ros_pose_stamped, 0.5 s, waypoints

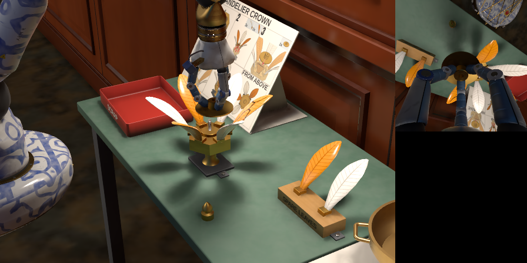R 519 -170 1039, 0 0 -100, -2 100 0, 22, tips 0 -19 146, 17 9 146, -16 9 146. Base. Camera -54 -1323 1694, 36 79 -49, 90 -44 -4
pose: {position: {x: 0.5187, y: -0.1698, z: 1.0393}, orientation: {x: 0.009, y: -1.000, z: 0.000, w: 0.000}}
gripper: {position: 0.0219}
thumb: {thumb_x: 0.0000, thumb_y: -0.0192, thumb_z: 0.1457}
index: {index_x: 0.0166, index_y: 0.0093, index_z: 0.1457}
middle: {middle_x: -0.0161, middle_y: 0.0094, middle_z: 0.1458}
base: {forward: 0.0000, left: 0.0000, turn_left: 0.000}

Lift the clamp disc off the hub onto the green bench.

pose: {position: {x: 0.5095, y: -0.2705, z: 0.9803}, orientation: {x: -0.014, y: -1.000, z: 0.001, w: 0.003}}
gripper: {position: 0.0075}
thumb: {thumb_x: 0.0000, thumb_y: -0.0065, thumb_z: 0.1396}
index: {index_x: -0.0001, index_y: 0.0003, index_z: 0.1366}
middle: {middle_x: 0.0012, middle_y: -0.0006, middle_z: 0.1359}
base: {forward: 0.0002, left: 0.0000, turn_left: 0.000}
